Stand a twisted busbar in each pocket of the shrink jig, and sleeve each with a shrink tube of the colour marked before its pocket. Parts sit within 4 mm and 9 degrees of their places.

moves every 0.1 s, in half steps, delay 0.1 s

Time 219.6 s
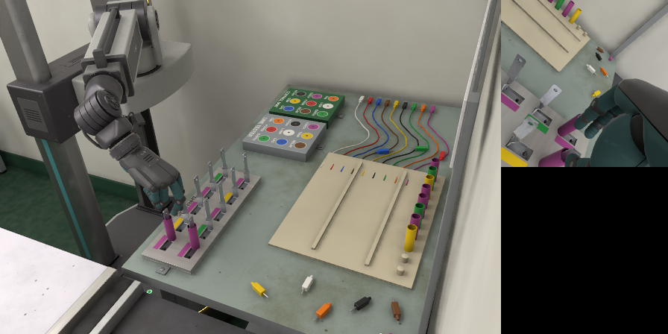C535 R449651437501600495590497456032t515525622i524572623m506571623r492529570l482531562e418601473

R598486499503500500500l500501505
R608496499
R610498500r500501502l500501502
R610500500l500501502
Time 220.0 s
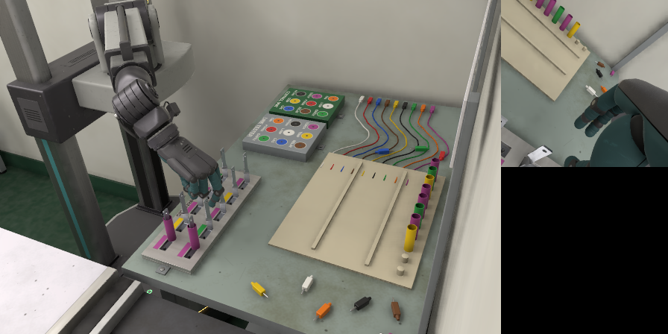C535 R471649437501600496590498456032t515524622i524571623m506571623r491531577l482532567e436599472

R610500500501502498500r500500501l500500503
R610500500l500500501
R610500500l500500501
R610500500500500500500l500500501
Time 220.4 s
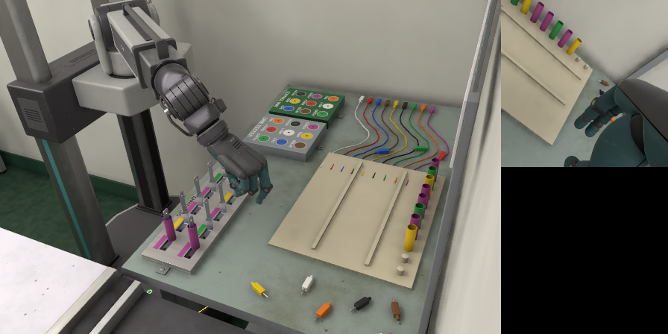C535 R498649438500600497589498455032t515524622i524571623m506571623r491531578l482532569e456599470

R610500500503500500500
R610498500
R608498499
R608500499
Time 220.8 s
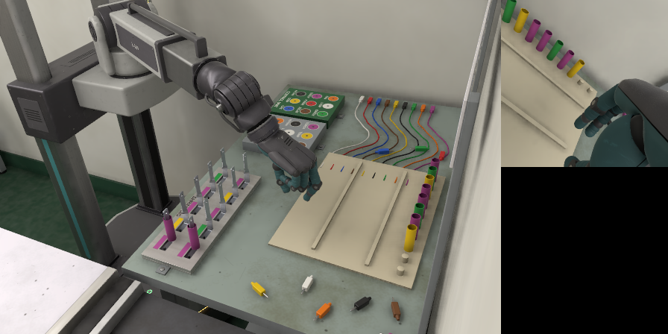C535 R519648438500600498589499455032t515524622i524571623m506571623r491531578l482532570e478598468

R608502499500500500500
R610504500
R609506502501500498500
R607510501
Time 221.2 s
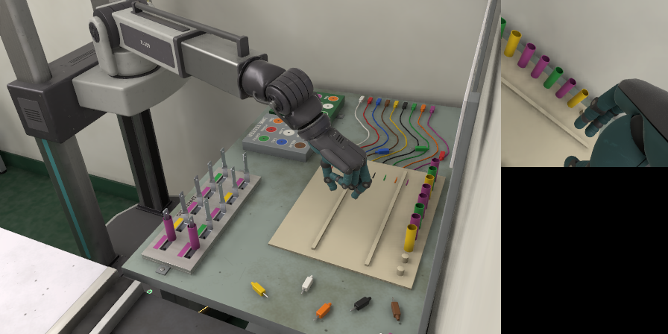C535 R543649438499600499589500455032t515524622i524571623m506571623r491531578l482532570e499599466

R607512501501500498500
R606512500
R598512499
R583510500
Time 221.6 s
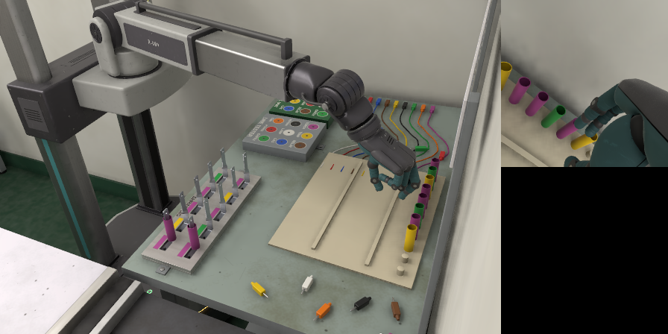C535 R568652439500600500589500455032t515524622i524571623m506571623r491531578l482532570e521601464

R566508499
R543506500
R524504501
R512500501
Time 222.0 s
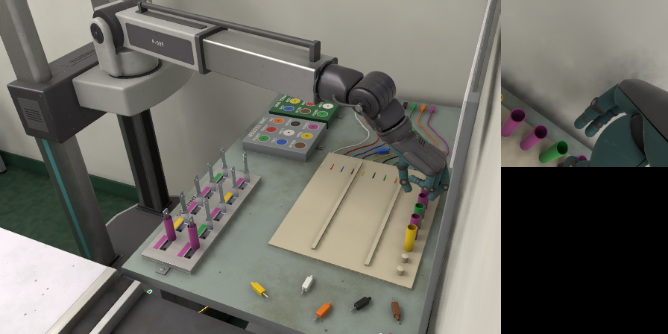C535 R576653439500600500589500455032t515524622i524571623m506571623r491531578l482532570e530602464

R504500498
R501500498
hold
hold
hold
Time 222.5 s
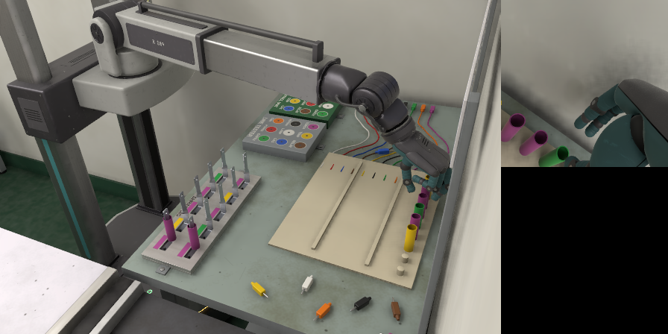C535 R577653439500600500589500455032t515524622i524571623m506571623r491531578l482532570e531602464

hold
hold
R497500498
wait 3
R500520500
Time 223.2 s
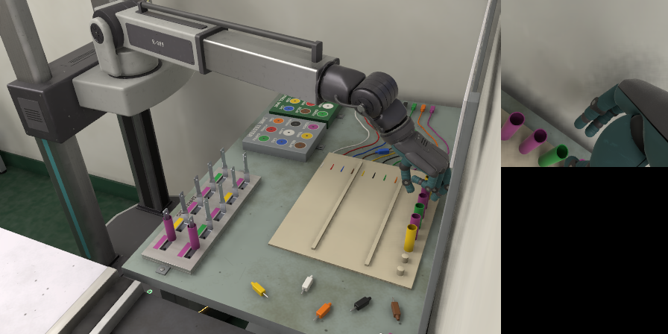C535 R576653438500600500589500455032t515524622i524571623m506571623r491531578l482532570e531602464

R500540500502502501500
R500550500
R500550500500500500500
R500540500
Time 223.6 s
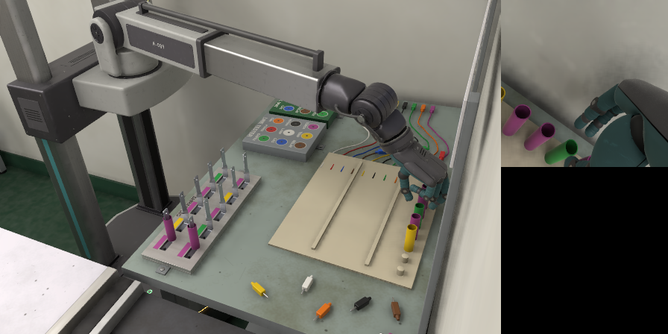C535 R576662439500600500589501454032t515524622i524571623m506571623r491531578l482532570e531611464

R500528500
R500514500
hold
hold
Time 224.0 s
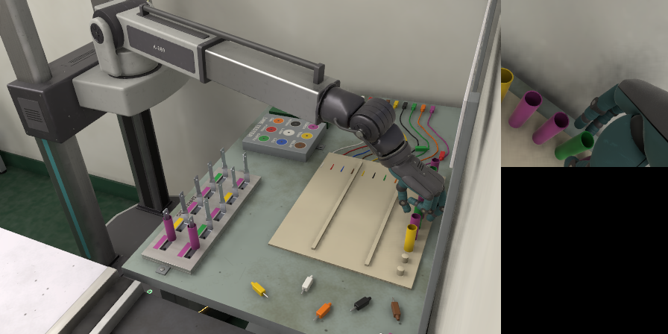C535 R576667439500600500589500454032t515524622i524571623m506571623r491531578l482532570e531614464

Rt500502500i500496500m500497500
Rt500506500i500493500m500494500
Ri500493500m500494500
Rt500505500i500492499m500494500
Rt500505500i500493499m501494500
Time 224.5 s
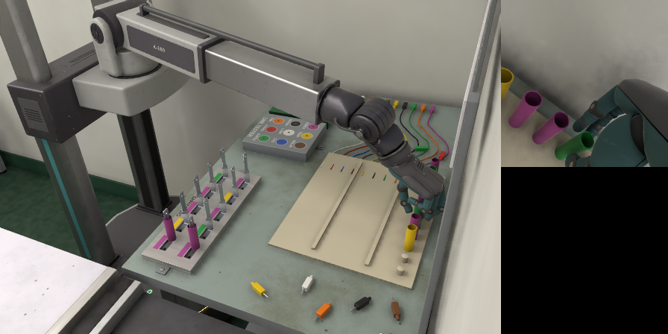C535 R576667439500600500589500454019t515529622i524563623m506565623r491531578l482532570e531614464

Rt500505500i500494499m501494500
Rt500502500i500495499m500494500
Ri499499500m500498499
Rt501507497i499498499m500497498r500500498l501500500
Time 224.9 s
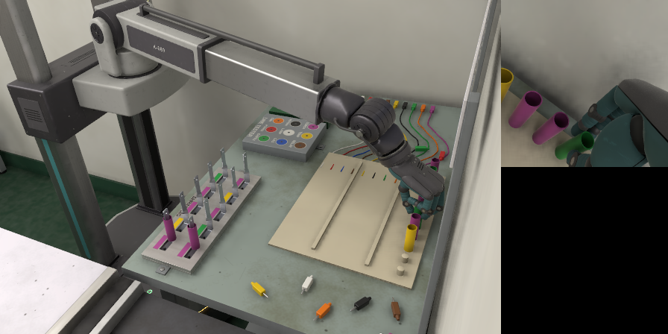C535 R576667439500600500589500454014t514530623i524558622m506559624r491531578l482532570e531614464

Rt502513495i499496499m500496497r500499496l501499497
R501498498t502514495i499494498m499494497l502499496
R501486498i499493498r500499496
R499470502t501508498i499495499m500496499r500499496l502500496
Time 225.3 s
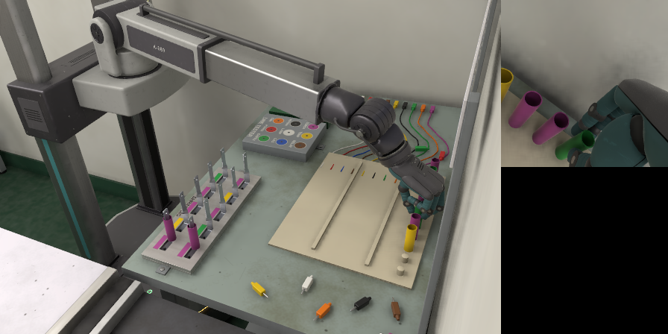C535 R576667439500600500589500454011t515533621i524559622m506560623r491530575l483531566e531613464

R491450506r500499496l501500496
R478436509r500499496l501499496
R460430513501500498500m499495498r500499496l501499496
R445432516503500500500t501509497r500499496
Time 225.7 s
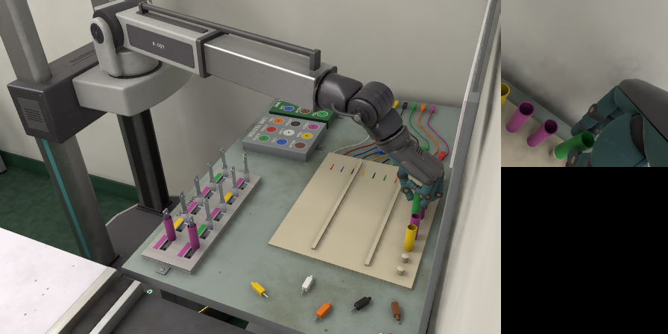C535 R573655440500600500589500454012t515532622i524558622m507560623r491529571l483530561e526602466

R429444511506500499500t501511497i499495499r500499496l500500498
R413460502508500496500t501512496m500495498r500500496l500501498
R402472496509500494500m500494498r500500496
R396480494510500497500i498494499r500500496
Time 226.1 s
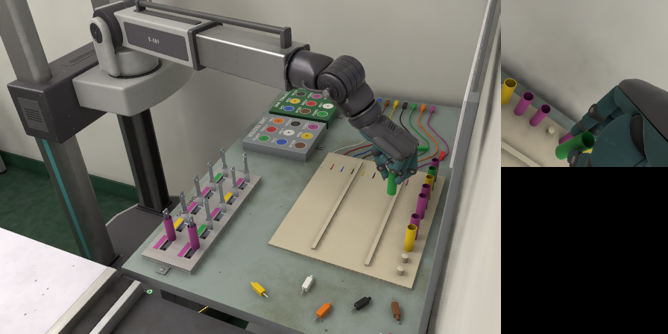C535 R556644442503600504589500454011t515533622i524558622m506559623r492528567l483531558e508594466

R396482492510498497500m500494497
R396482492511498496500
R395482493512500497500
R395482493512500497500
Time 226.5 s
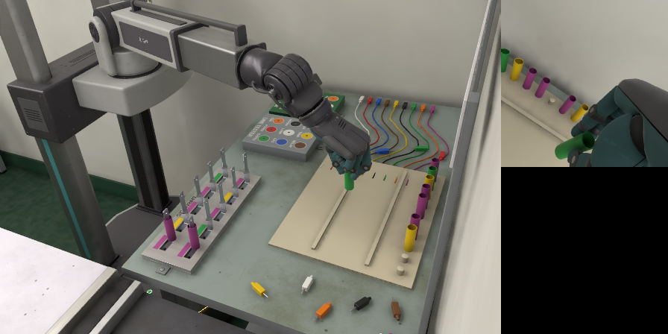C535 R530639441507599513589500454011t515533622i523558622m506559623r492528565l483531557e485591463

R394486490511500496500
R394490490511500496500
R394494490512500497500
R396498492512498497500
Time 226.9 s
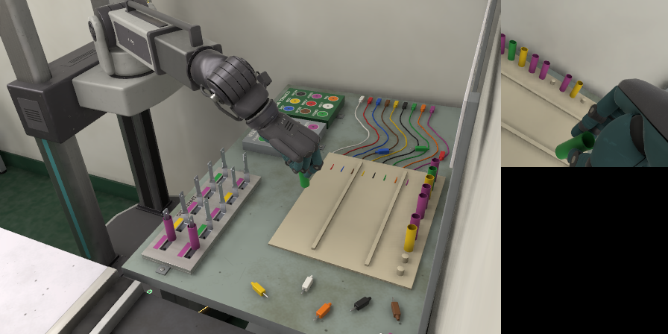C535 R510636440510598519589500454011t515533622i523558622m506559623r492528565l483531557e463590460

R395500493511498496500
R393502492510500497500
R393502492511500498500
R396502492512498497500
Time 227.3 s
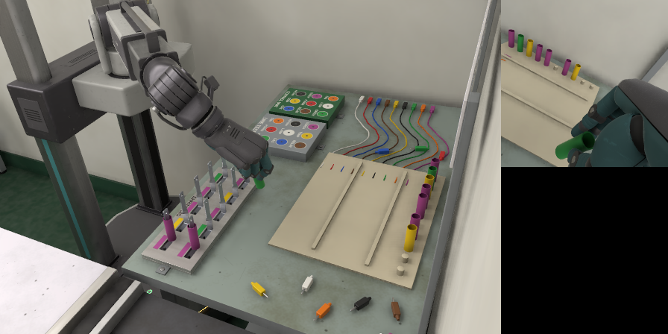C535 R487636438513595527589500455011t515533622i523558622m506559623r492528565l483531557e442591457

R402506491511498496500
R410510492510500497500
R429514494508500499500
R451516495506500499500
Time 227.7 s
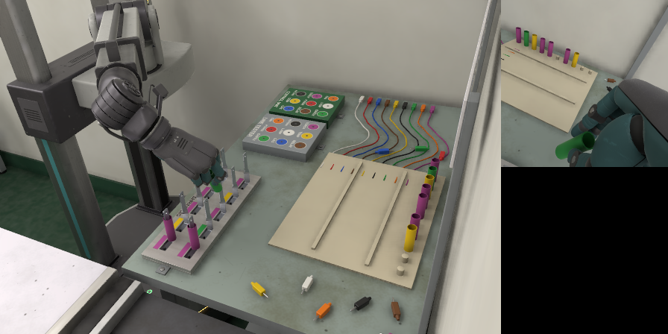C535 R466637437517593534589500455011t515533622i523558622m506559623r492528565l483531557e425594454

R475518496
R494518498
R503512500
hold
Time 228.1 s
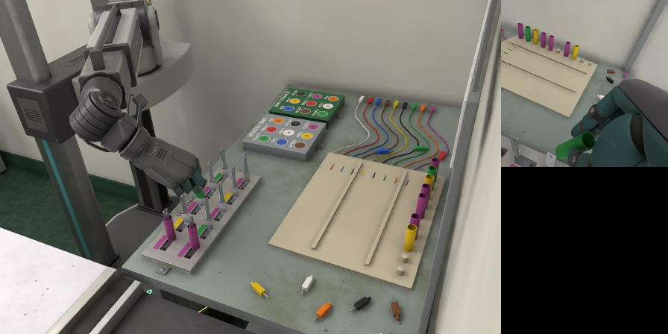C535 R461641437517592535589500455011t514533622i523558622m506559623r492528565l483531557e422596453

R503502500
hold
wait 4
R504500501t500512496i499496499m500495498r500501497
hold
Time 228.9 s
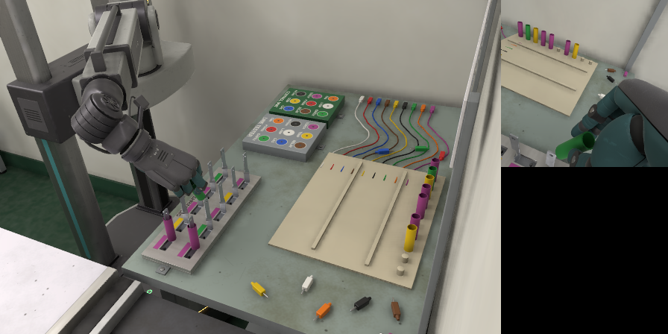C535 R461641437517592535589501455011t514533622i523557622m506559623r492528565l483531557e422597453

hold
hold
R505508506498500503500
R509516512495498504500
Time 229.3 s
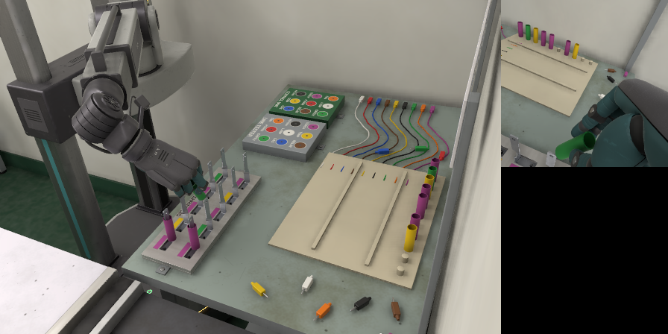C535 R461641437517592535589501455011t513533622i523557622m506560623r492529564l483531557e423597454

R507516510
R505514504499500502500
R505508504t503512496m500493497
R507504508
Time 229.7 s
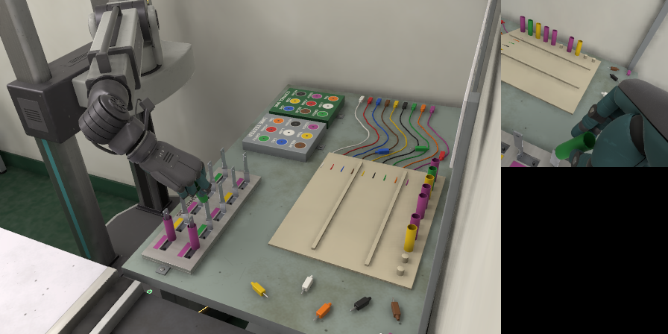C535 R462645439515593533590501456011t513533622i523557622m506560623r492529564l483531557e424599456

R507500510499500502500
R508500513495500504500
R509498514484500508500
R511498516473500512500
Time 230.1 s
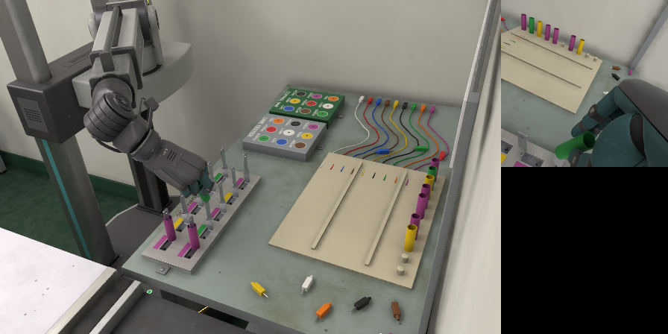C535 R463645441513594530590502456011t514533622i523557622m507560623r492529564l483531557e426598461

R510502517469500514500
R508504516472500514500
R506504509484500508500
R503502502493500502500
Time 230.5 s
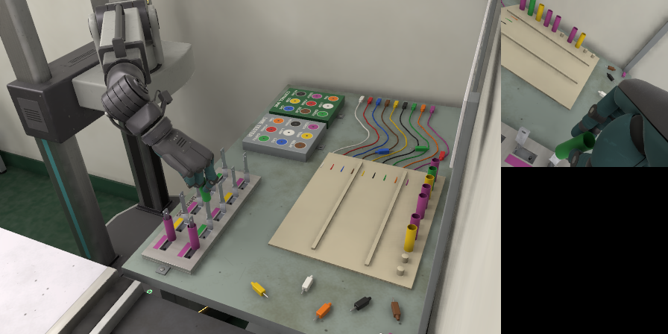C535 R464645444504599510589501455011t514533622i523558622m507560623r492529564l483531557e430596472

hold
hold
R504508501495500504500
R505520504488500506500
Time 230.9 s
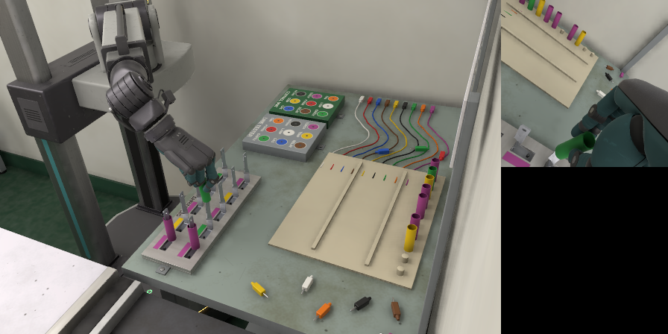C535 R464646444503600508589501455011t514533622i523558622m507560623r492529564l483531557e430597474

R505532506485500506500
R504540505488500506500
R503544502492500504500
R503548500
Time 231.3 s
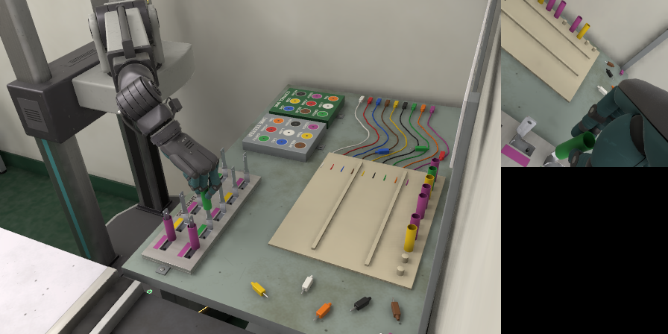C535 R465653445499600499589500455011t514533622i523558622m507560623r492529564l483531557e432603478

R501546498
R501542498
R503532500
R503520500
